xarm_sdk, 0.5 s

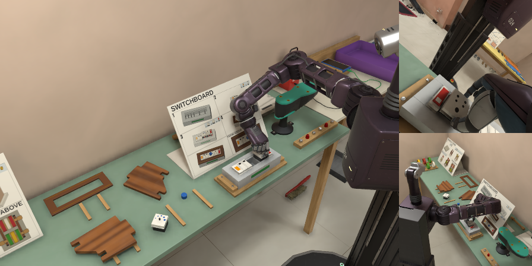R 356 -243 866, -5 -1 -100, -71 70 3, 26, tips 13 12 104, 12 65 105, 5 38 53, -8 36 47, -18 34 43. Base. Camera 454 773 1713, 11 -79 -60, -99 -12 -2
arm.set_servo_cartesian([356.4, -242.9, 865.6, 178.2, -2.4, -134.4])
arm.set_gripper_position(279)
arm.move_thumb(12.9, 12.1, 104.4)
arm.move_index(12.3, 64.7, 105.3)
arm.move_middle(5.3, 37.6, 53.0)
arm.move_ring(-8.4, 35.5, 47.2)
arm.move_little(-18.2, 34.2, 43.0)
base.move(0.0, 0.0, 0.0)

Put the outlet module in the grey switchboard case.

arm.set_servo_cartesian([356.0, -243.4, 852.9, 178.4, -1.9, -134.9])
arm.set_gripper_position(269)
arm.move_thumb(12.5, 11.1, 104.4)
arm.move_index(12.3, 65.8, 105.3)
arm.move_middle(5.3, 37.7, 53.0)
arm.move_ring(-8.6, 35.3, 47.7)
arm.move_little(-18.1, 34.9, 42.3)
